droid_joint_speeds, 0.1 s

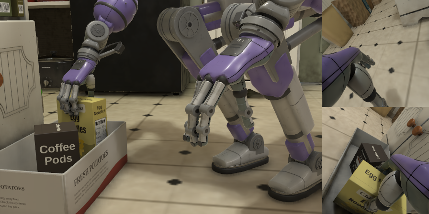R joints 21 52 -20 87 -96 13 130, 369 -344 178, -1 0 -100, 89 46 -1, 53, tips 15 11 125, 21 79 125, 4 79 125, -13 79 122. L joints 13 34 -16 119 -8 -45 42, 380 220 254, 0 0 -100, -100 0 0, 96, tips 15 12 123, 21 -106 124, 4 -106 125, -13 -107 122. Torso joints 16. Camera 764 622 413, -55 -81 -22, -82 57 -2

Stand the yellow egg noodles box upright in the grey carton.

[0.08, -0.03, -0.09, -0.09, 0.14, -0.03, -0.15, 0.60, 0.000, 0.000, 0.000, 0.000, 0.000, 0.000, 0.000, 0.000, 0.000, 0.000, 0.000, 0.000, 0.00, 0.00, 0.00, 0.00, 0.00, 0.00, 0.00, 0.00, 0.000, 0.000, 0.000, 0.000, 0.000, 0.000, 0.000, 0.000, 0.000, 0.000, 0.000, 0.000, 0.002]
